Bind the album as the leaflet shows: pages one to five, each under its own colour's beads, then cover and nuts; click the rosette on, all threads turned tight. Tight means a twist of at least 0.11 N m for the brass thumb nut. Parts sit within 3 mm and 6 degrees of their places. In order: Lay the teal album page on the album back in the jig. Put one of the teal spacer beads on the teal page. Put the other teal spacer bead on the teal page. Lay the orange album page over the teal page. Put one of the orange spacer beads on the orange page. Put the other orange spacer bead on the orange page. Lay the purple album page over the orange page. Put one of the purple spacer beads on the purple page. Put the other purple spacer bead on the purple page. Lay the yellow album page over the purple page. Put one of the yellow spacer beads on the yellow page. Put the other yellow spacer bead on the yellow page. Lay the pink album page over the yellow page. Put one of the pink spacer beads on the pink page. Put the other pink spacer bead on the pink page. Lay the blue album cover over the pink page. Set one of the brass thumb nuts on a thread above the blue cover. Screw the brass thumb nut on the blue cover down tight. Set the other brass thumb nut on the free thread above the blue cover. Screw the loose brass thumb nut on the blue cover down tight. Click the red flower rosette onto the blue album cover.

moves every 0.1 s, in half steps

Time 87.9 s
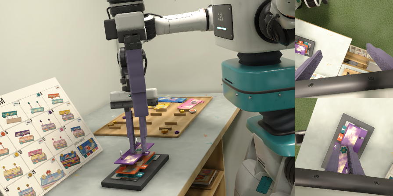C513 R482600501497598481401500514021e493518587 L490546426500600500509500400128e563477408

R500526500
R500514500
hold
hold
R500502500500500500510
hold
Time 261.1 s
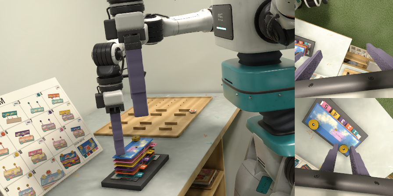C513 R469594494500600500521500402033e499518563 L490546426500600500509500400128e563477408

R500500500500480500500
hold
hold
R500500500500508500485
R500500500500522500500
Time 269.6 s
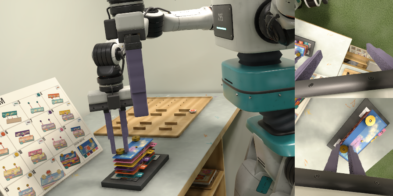C513 R470594494500600500599500512023e500513561 L490546426500600500509500400128e563477408

R500502500500560500500
R500502500500544500500
hold
hold
hold
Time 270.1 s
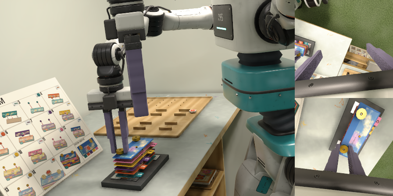C513 R470594494500600500599500486023e500512561 L490546426500600500509500400128e563477408

R500502500500492500511
R500500500500478500500
R500500500500448500500
R500500500500418500500
R500498500500404500500
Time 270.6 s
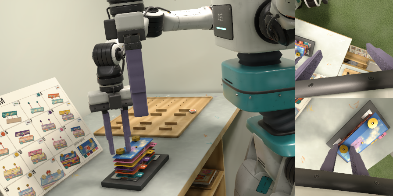C513 R470594494500600500594500533034e500512561 L490546426500600500509500400128e563477408

R500498500500402500500
R498498498500402500500
R500500498500402500500
R500500500500402500500
R500500502500410500500
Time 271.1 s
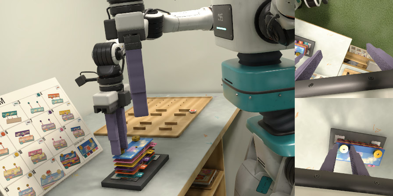C513 R470594494500600500531500595034e499514562 L490546426500600500509500400128e563477408

R500500500500444500500
R500500498500480500500
hold
R500500500
R500500502500500500479
R498500502500502500500
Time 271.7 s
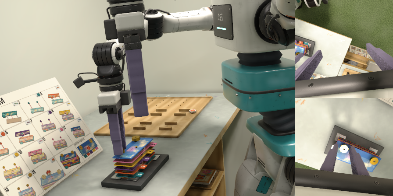C513 R470594494500600500514500599034e499514562 L490546426500600500509500400128e563477408

R500500500500506500500
R500500500500510500500
R500500500500516500500
R500500500500536500500
R500500500500558500500
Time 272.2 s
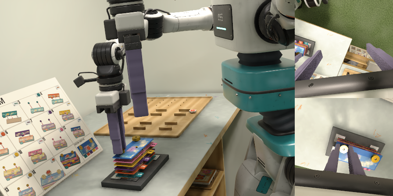C513 R470594494500600500529500596023e499514562 L490546426500600500509500400128e563477408

R502502500500576500500
R502502500500582500500
R500502500500554500500
R500502500
R500502500500506500500
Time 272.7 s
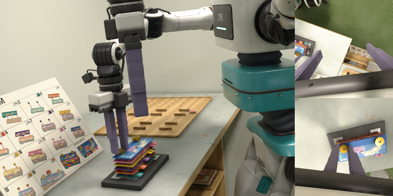C513 R470594494500600500571500570024e499513562 L490546426500600500509500400128e563477408

hold
hold
R500502500500534500500
R500502500500562500500
R500502502500546500500
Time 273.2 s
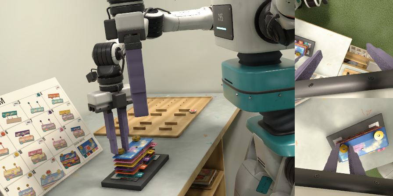C513 R470594494500600500586500552025e499513562 L490546426500600500509500400128e563477408

R500502502500518500500
hold
hold
R500502500500500500517
hold
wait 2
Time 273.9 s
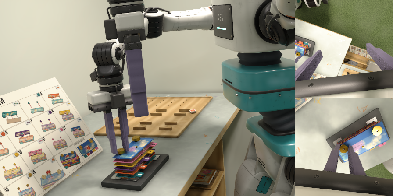C513 R470594494500600500589500545030e499513562 L490546426500600500509500400128e563477408

R500500500
hold
R500496502
R505478512500496498500
R512462527500494498500
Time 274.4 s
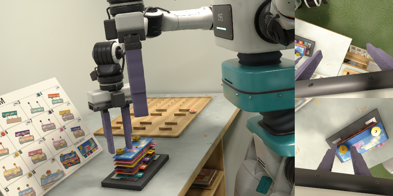C513 R470592495500600500589500546041e499512563 L490546426500600500509500400128e563477408

R526470554498490498500
R538490579498486496500
R543504594498484496500
R545510596498484496500
R547512596500486494500e497488596
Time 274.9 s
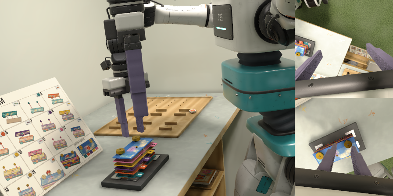C513 R480589516502600498582499557041e494505589 L490546426500600500509500400128e563477408

R545512596500486494500e503490590
R545512596498484494500e509496591
R545514596498484494500e515500591
R545514596498484496500
R545512596500484496500
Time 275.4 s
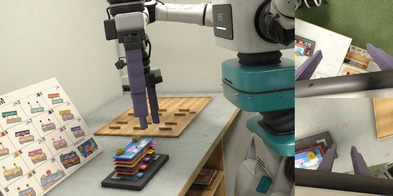C513 R492593542506600497573497568041e498503615 L490546426500600500509500400128e563477408

R545512596500484494500
R545512594498484494500
R543512594498484496500
R545512594498484496500
R545512594498486496500e570506586
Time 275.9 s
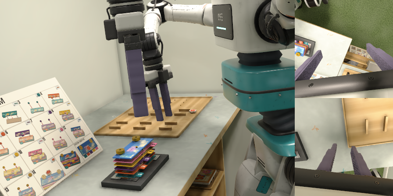C513 R505596568510599496562497579041e511506641 L490546426500600500509500400128e563477408

R543512596498486496500
R543512594498484496500
R545512596498484496500
R543510596500484496500
R543512594498484496500
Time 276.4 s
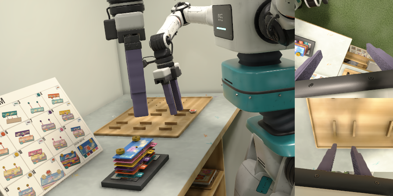C513 R517599594514599495549497587041e538512663 L490546426500600500509500400128e563477408

R545512594498486496500
R545512596498486496500
R545512596498484496500
R543512596498484498500
R539512591498486498500
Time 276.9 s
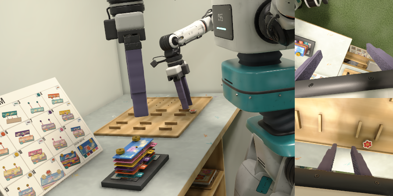C513 R529602620518598494536500593041e576523670 L490546426500600500509500400128e563477408

R536510583500486496500
R529508564500490496500
R521506546500492498500
R510502525
R503500508
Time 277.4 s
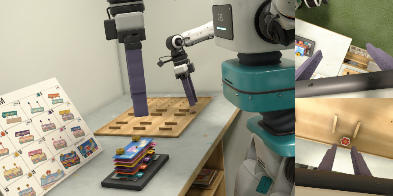C513 R536604635520598494528500596041e591525667 L490546426500600500509500400128e563477408

hold
hold
R498510500500508500500
R496520500500514500500
R496524502500516500500
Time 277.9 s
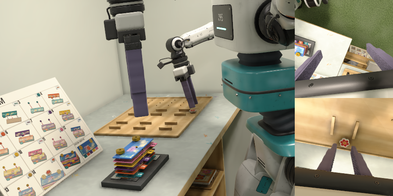C513 R536607636520598493534500594041e591524667 L490546426500600500509500400128e563477408

R496520502500514500500
R498518500500510500500
R498518500
R500518500
R500516500
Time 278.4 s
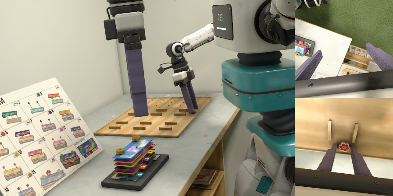C513 R535612636519598492540500592041e589524668 L490546426500600500509500400128e563477408

R500510500
R500504500
hold
hold
R500500500500500500483
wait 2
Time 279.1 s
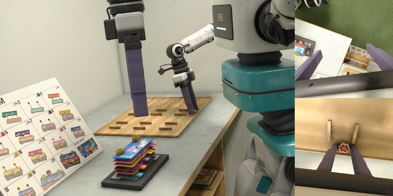C513 R535613636519598492540500592040e589524668 L490546426500600500509500400128e563477408

hold
hold
hold
R498486496
R495462490e508506499
R486452467e490506503
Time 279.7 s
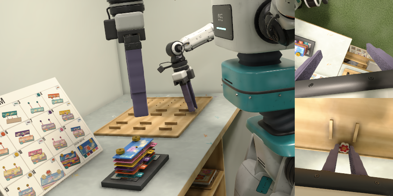C513 R535609635519598492540500592028e589524668 L490546426500600500509500400128e563477408

R475458438500498500500e449500510
R466470417
R463480407500498500500
R463484405498498500500
R463484405498498500500
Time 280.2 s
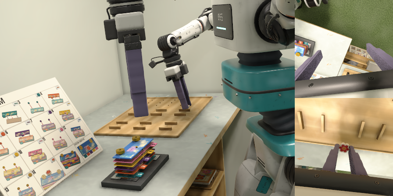C513 R526601613519598493538499592028e565520670 L490546426500600500509500400128e563477408

R461484405498498500500
R461484405498498500500
R461486405e379466451
R461486405498498502500e388466441
R461484405e399472434
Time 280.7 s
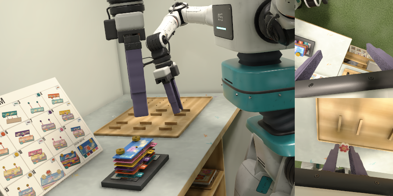C513 R516597587520598493536499593028e529510658 L490546426500600500509500400128e563477408

R461484405498498500500e407480427
R461486405e418484424
R461486405498498500500e428486420
R463484405e436486415
R463484407498498502500
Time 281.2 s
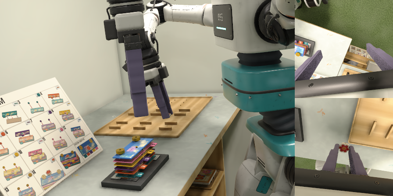C513 R505593560520598493534499594028e507506635 L490546426500600500509500400128e563477408

R461484407498496502500
R461486407
R461486407
R461484405500498502500
R461484405
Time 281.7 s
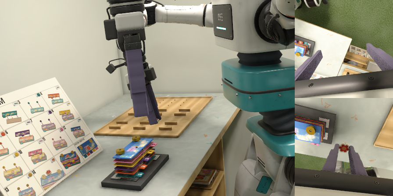C513 R495589534520598494532499595028e496505610 L490546426500600500509500400128e563477408

R463486407498498500500
R461486407498498500500
R461490407
R464498413500498502500
R469510427
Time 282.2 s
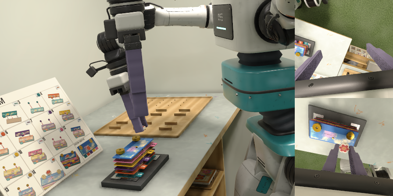C513 R485586509521598495530499595028e494508583 L490546426500600500509500400128e563477408

R478522452
R488528479498500504500
R496522496
hold
R500502502500500500500
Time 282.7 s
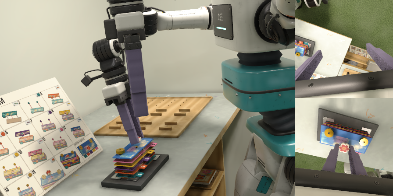C513 R482591502520598494530500595028e495512576 L490546426500600500509500400128e563477408

hold
hold
R500512500500500500490
R500522500
R500520500
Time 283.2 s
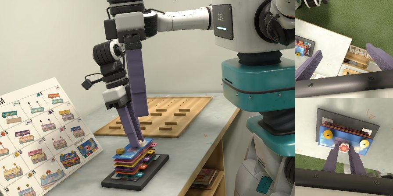C513 R482594502520598494530500596028e495513575 L490546426500600500509500400128e563477408

R500514502
R500510502
R500512500
R500518500
R500522500
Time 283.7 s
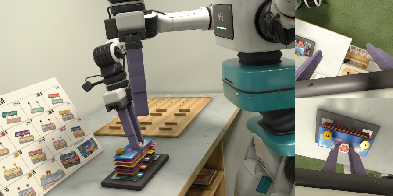C513 R482595502520598494530500595028e495514575 L491545426500600500509500400128e563477408

R500526502
R500528502
hold
hold
R500510502
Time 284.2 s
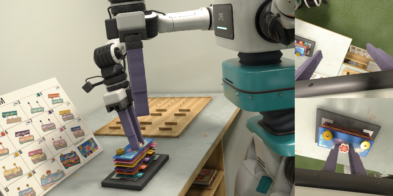C513 R482595502520598493529500596028e495515575 L491546426500600500509500400128e563477408

R498498502
R500494502
hold
hold
hold
hold
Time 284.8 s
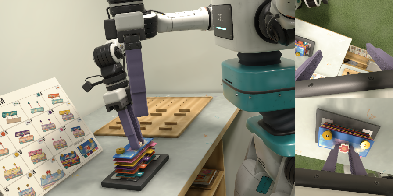C513 R482595502520598494529500596028e495514576 L490546426500600500509500400128e563477408

R500502500
R500506500
R500506500
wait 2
R500504500500500500510
R500504500500500500508
hold
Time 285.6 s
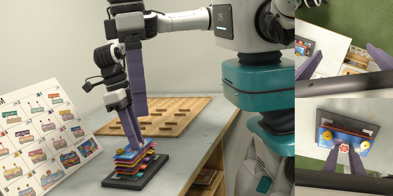C513 R482595502520598493529500596028e495514576 L490546426500600500509500400128e563477408

hold
hold
hold
R500492502
R500470502
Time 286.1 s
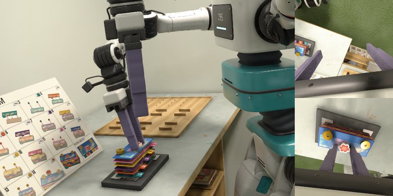C513 R482595502520598494529500596036e495514575 L490546426500600500509500400128e563477408

R504444498502500502500
R517430493503500508500
R523428490503500512500
R525432490505500512500
R523444490503500510500
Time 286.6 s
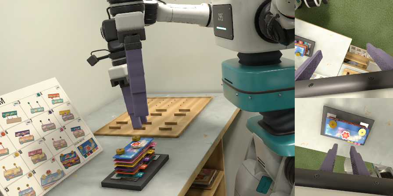C513 R486577501512599496530500595036e496502576 L490546426500600500509500400128e563477408

R517460491503500508500
R510474497
hold
hold
hold
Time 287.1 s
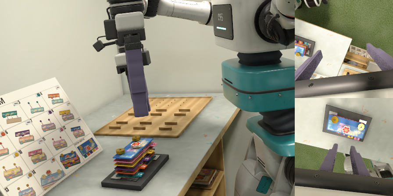C513 R489571500508600498530500595036e498497575 L490546426500600500509500400128e563477408

hold
R500500498
hold
R500500500
hold
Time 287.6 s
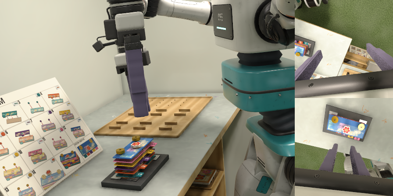C513 R489571499509600498530500595036e498497574 L490546426500600500509500400128e563477408

hold
hold
hold
hold
hold
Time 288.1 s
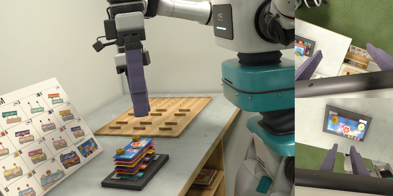C513 R489571500509600498530500595036e498497574 L490546426500600500509500400128e563477408

done
